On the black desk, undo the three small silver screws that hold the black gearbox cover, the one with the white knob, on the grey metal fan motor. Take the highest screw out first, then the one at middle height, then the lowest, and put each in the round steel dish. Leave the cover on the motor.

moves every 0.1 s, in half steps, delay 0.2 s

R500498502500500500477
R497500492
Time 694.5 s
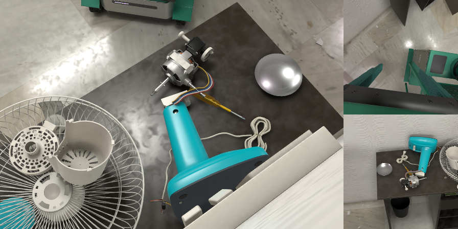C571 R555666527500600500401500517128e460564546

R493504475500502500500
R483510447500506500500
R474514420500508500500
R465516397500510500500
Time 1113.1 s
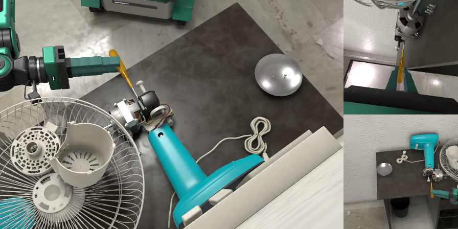C571 R462718361597516518485599492017e385687450

hold
hold
R506496499490502513500
R504496497482502528500
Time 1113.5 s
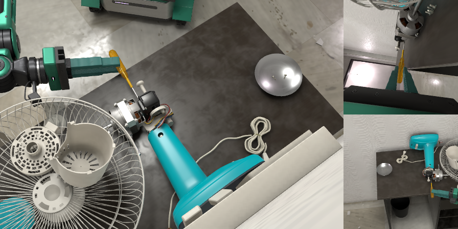C571 R462718361597516518485599492017e386687450

R506496497476502541500
R507496495471502549500
R507496495469502550500
R505496495467502552500
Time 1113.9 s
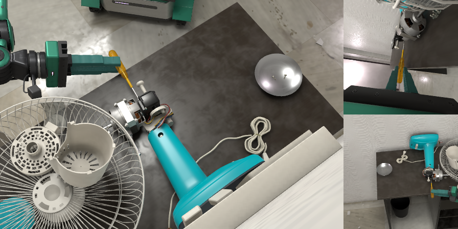C571 R462718361591539515464591480017e385664451

R505498495467502552500
R507498495467502554500
R505498495467500554500e629370515
R505496495464500558500e650384522
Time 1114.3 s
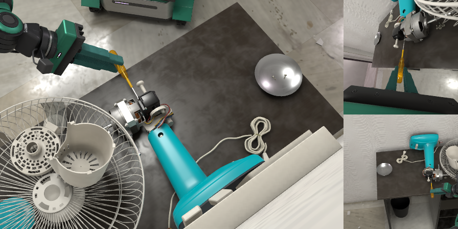C571 R462718361570571503435566463017e398627456

R505496495464500560500
R505494495461500563500
R503494494461498563500e649446534
R503494494461498565500e639470528
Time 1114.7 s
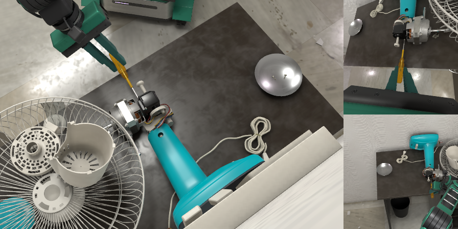C571 R462719361536592482415524453017e430599466

R503496494459496565500e638492522
R503494494459496567500
R503494494461496567500
R504494497461496567500
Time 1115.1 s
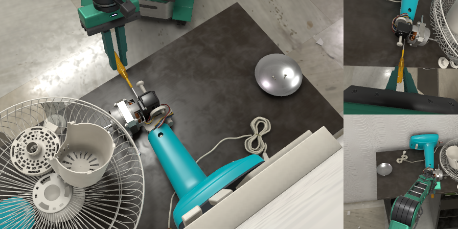C571 R461719361498592460415477452017e452592475

R504494497461496567500
R504494497463496568500
R503494496463498568500
R504494497463498566500
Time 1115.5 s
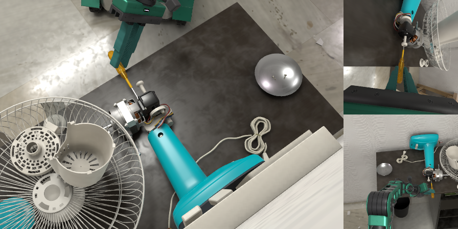C571 R461719360455561435443424468017e489605477

R504494497471496553500
R504496497481496538500
R504496497489496519500
hold
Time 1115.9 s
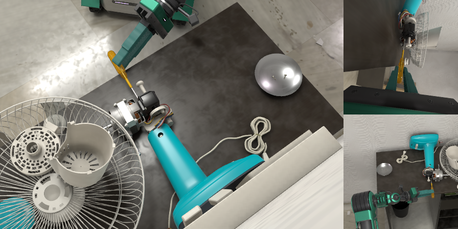C571 R461718360437522425479403489017e510630475

hold
hold
R500496502
R497498506500496498500
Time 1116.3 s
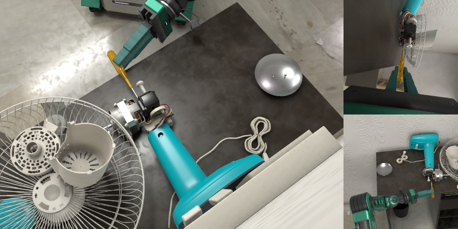C571 R461718360436517425484402491017e512632474

R495498507508498485500
R497498510519500466500
R497496508531500448500e401382503
R501500506539500435500
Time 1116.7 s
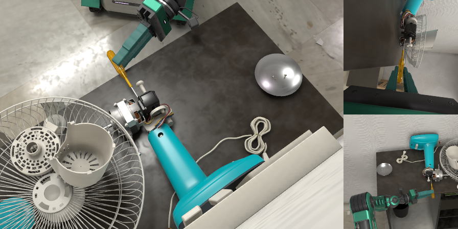C571 R460718361439524425477403488017e506622475

R501500504544500427500
R504498503544498423500
R504494503544498423500
R504494503542498427500
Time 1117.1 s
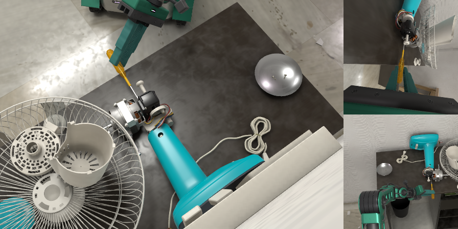C571 R460719361460567438437430465017e476596479

R502496502540498429500
R501498504537498432500
R497496504537498434500
R499498504539498435500
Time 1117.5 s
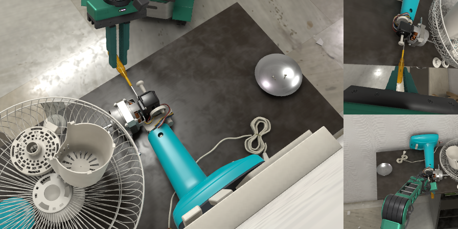C571 R461719362497591459416476452017e454591476

R497500504539500433500
R497500504537500432500
R496498503535500436500
R497498504530500443500
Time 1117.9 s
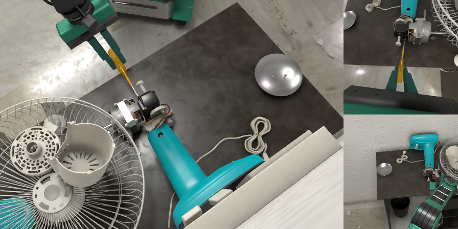C571 R462718362545589488418535454017e415609461

R497500504529500447500
R499500504529500447500
R497502504529502447500e428722468
R497502504529502447500e453718478
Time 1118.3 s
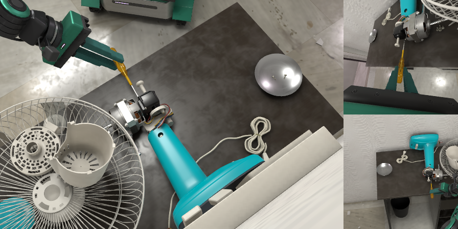C571 R462718362572569503437568464017e395632454

R499500504529500447500e484708482
R501500506529500451500e515688482
R501500508524502459500
R501500506513502476500
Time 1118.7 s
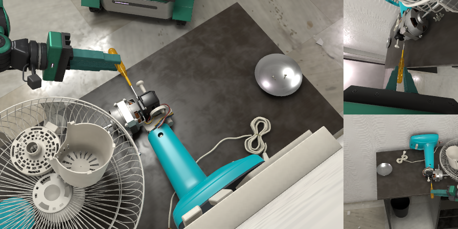C571 R462717362593532516471594483017e382676451

R504498503505500491500
hold
hold
hold
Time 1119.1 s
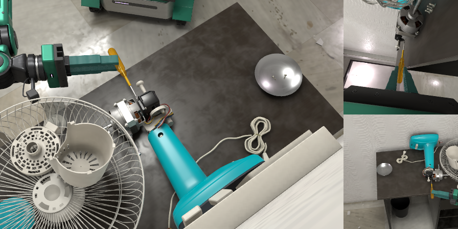C571 R462718362597516517485599492017e383686451

hold
hold
hold
R504498503500498500500
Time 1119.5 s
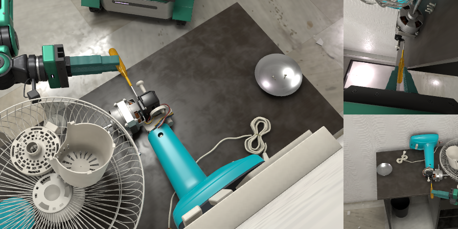C571 R462718362597516517485599492017e383686451

R504498501
R506496501
R506494499
R506496499
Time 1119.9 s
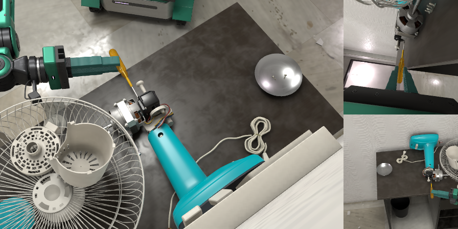C571 R462718362597516518485599492017e384687450

hold
R508496501
hold
hold
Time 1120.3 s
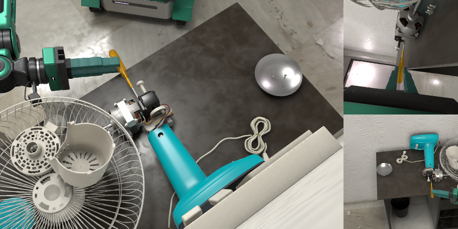C571 R462718361597516518485599492017e386687450

R506496499492502515500
R506496497482502528500
R506496497476502541500
R507496495470502546500
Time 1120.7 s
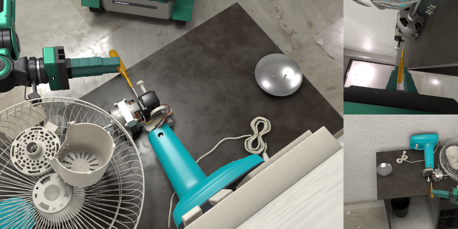C571 R462718361596523518479597489017e384679450

R507496495469502552500
R505496495469502552500
R505498495467502552500
R505498495467500554500e610360508
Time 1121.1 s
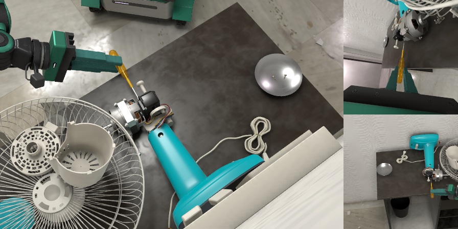C571 R462718361582556510449581471017e388646453

R505496495466500556500e633366514
R505496495464500558500
R505496495461500563500
R505496495461500565500
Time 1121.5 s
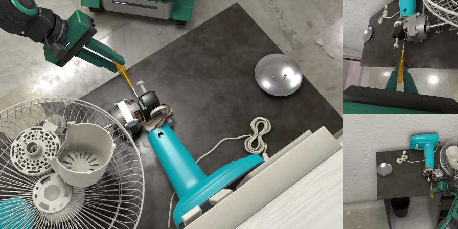C571 R462719361559580497426553458017e405619457

R503494494461498565500e651446534
R503494494461496565500e637472528
R503494494461496565500
R503494494459496567500
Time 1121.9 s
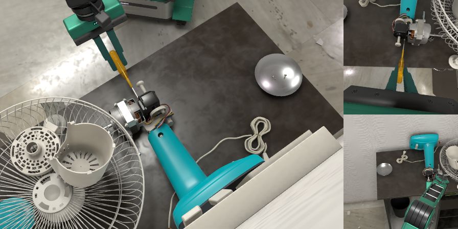C571 R462719361512594470413496451017e445593472

R503494494461496567500
R504494497461496567500
R504494497461498567500
R504494497463496568500
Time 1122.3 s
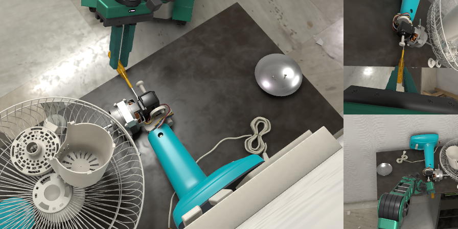C571 R461719360475581447425450458017e466593477

R503494496463496570500
R504494497465496564500
R504494497473496551500
R504494497481496536500
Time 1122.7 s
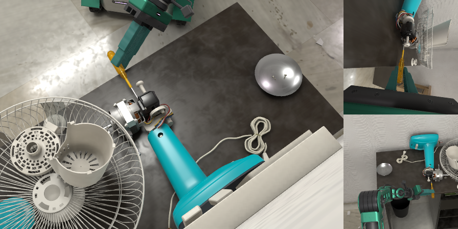C571 R461718360442538428464409481017e503620475

R504496497492496517500
hold
hold
hold
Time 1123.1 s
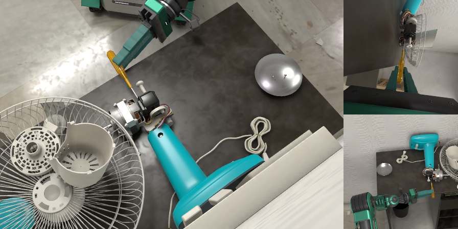C571 R461718360436517425484402492017e511632474

R502498502
R497498506500498498500
R497498508508498485500
R497498510519498466500
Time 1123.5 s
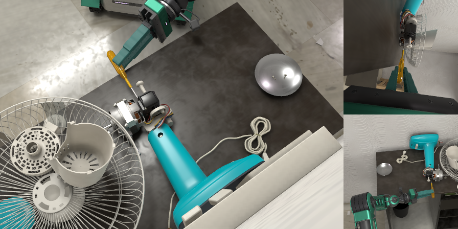C571 R461718360436517425484402491017e510631474

R497498508531500446500e400382505
R499500506539500433500
R503498504544500427500
R502496502544500423500
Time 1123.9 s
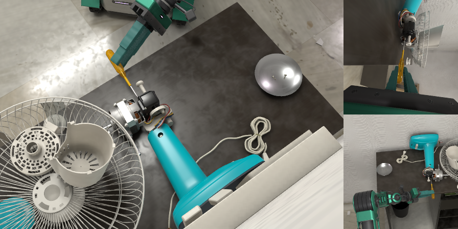C571 R460719361445545429458412477017e492607477

R504496503544498425500
R503496504540498429500
R502494502539498431500
R502496502537498432500
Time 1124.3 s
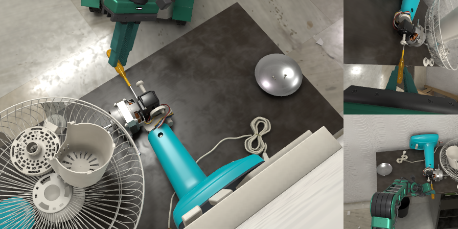C571 R461719362480585450422456456017e460591477

R500498502537498434500
R497498504537500432500
R499500504537500432500
R496500503537500432500
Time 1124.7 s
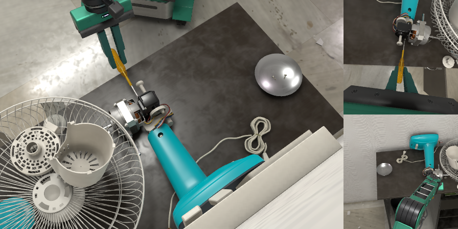C571 R461718362518594472413502451017e440594471

R496500501535498436500
R496498503532500444500
R497498504529500447500
R497500504529500447500
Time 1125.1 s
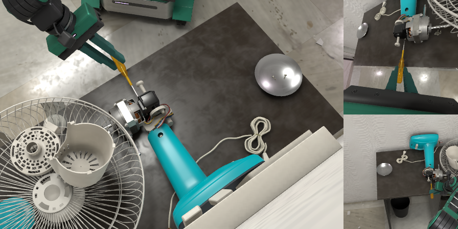C571 R462718362562578498428556459017e401624456

R497502504529502447500e426722468
R501500504529502447500e456712478
R499500504529502447500e486704480
R501500506527500451500e516686482
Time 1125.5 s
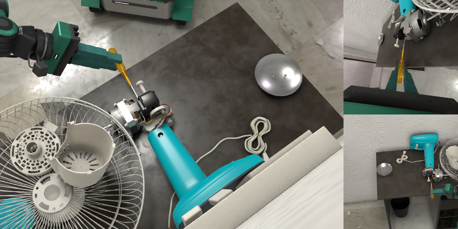C571 R462718362586550511454585474017e383660452

R501500508523500461500
R503502504515500476500
hold
R506496503
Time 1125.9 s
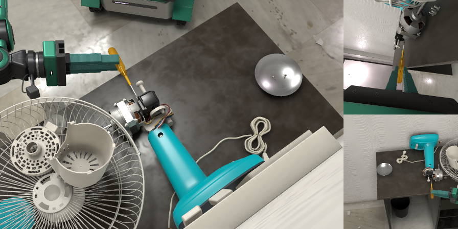C571 R461718362597519518483598491017e383685451

hold
hold
hold
hold
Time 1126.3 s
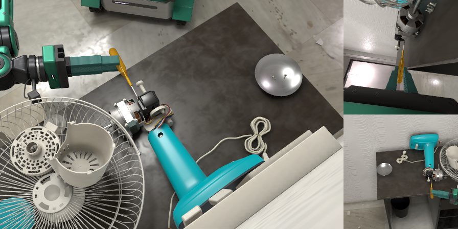C571 R462718362597517518485598492017e383686451

hold
R502496502
hold
R504496501
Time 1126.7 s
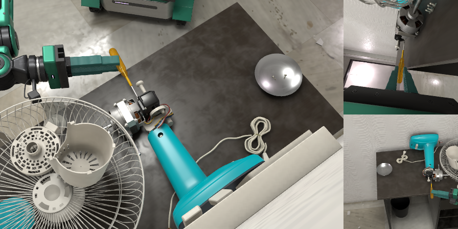C571 R462718362597517518484598492017e384686451

R504496499
R506496499
R506496499500500500500
R506496501
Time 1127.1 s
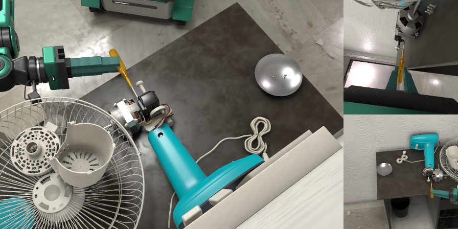C571 R462718361597517518485598492017e385686450

hold
hold
R504496499492502513500
R504496497482502528500
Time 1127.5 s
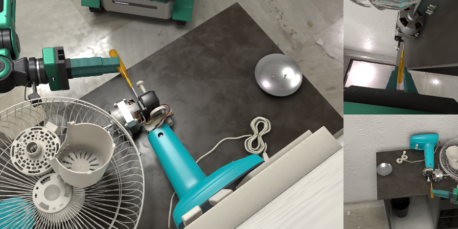C571 R462718361597516519485599492017e386687450

R504496497476502543500
R504496497469502548500
R505496495467502552500
R505496495469502550500
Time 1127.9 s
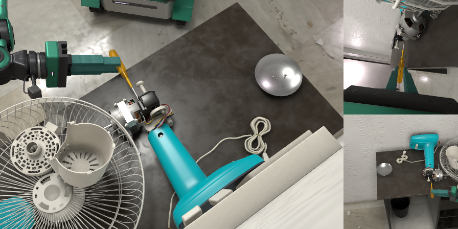C571 R462718361592534517468593482017e384672450

R505496495467502552500
R504496497467502554500
R505496495467502554500e631368515
R505496495464500560500e654378522
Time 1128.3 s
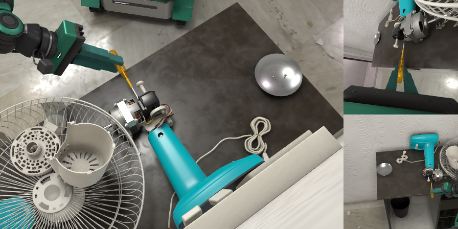C571 R462719361570572503434566463017e398627456

R503496494461500563500
R503494494461500565500
R503494494461498565500
R503494494461498565500
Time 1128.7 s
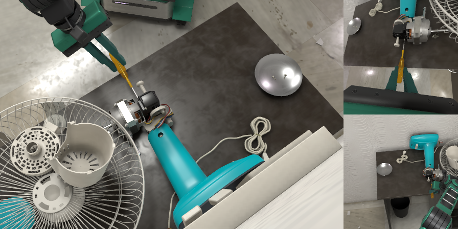C571 R462719361533592481415521452017e431599467

R503494494461498565500
R503494496461496567500
R503494496461496567500
R503494496461496567500
